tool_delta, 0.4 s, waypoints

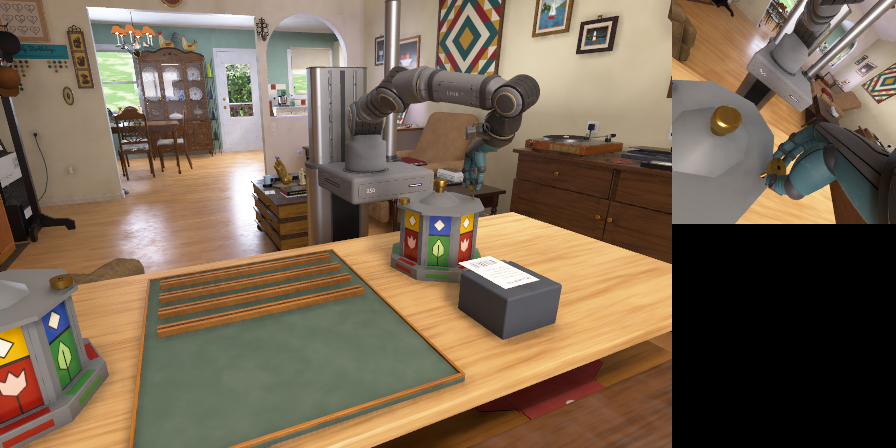R 305 200 865, -1 100 0, -9 0 100, 17, tips 12 24 104, 20 53 105, 6 54 105. Base. Camera 381, -1 32 95, 100 2 0

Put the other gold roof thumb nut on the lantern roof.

R500499513498503500485t502515496i499494498m500493497 B500501500
